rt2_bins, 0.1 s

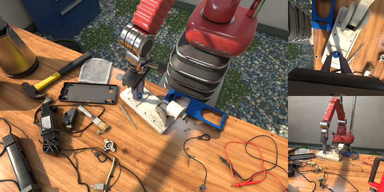R 606 -157 45, 0 -1 -100, 100 -6 0, 28. Camera 950 38 647, -48 -24 -84, -46 89 1

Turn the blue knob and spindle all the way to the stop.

0 128 128 126 128 128 128 255
